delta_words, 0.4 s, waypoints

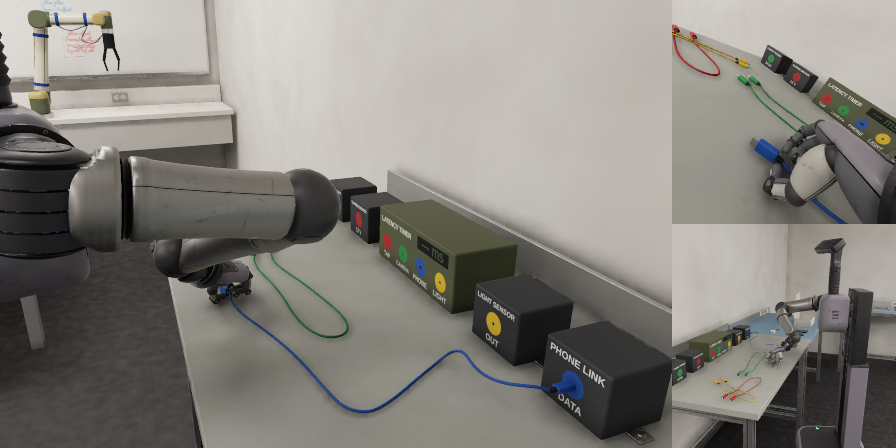R -202 470 920, -10 92 38, 77 -17 61, 10, tips 15 23 91, 15 56 91, 5 37 62, -8 33 55. Base. Camera 1292, 0 33 94, 100 1 0

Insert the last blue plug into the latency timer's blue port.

R right 0 close 7t500505500i500495500m500500499r500500500
